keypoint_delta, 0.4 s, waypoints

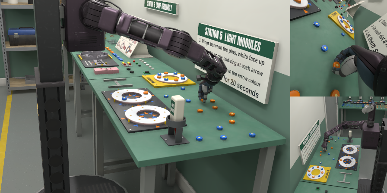R 288 498 1377, 0 100 0, -16 0 99, 17, tips 13 24 104, 20 53 105, 5 54 105, -8 33 50, -18 33 45. Base. Camera 1303, 1 34 94, 100 -4 0

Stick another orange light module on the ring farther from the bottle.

R431470494500499515496499485t501511497i499494498m500494498r500501498l500501499 B500500500
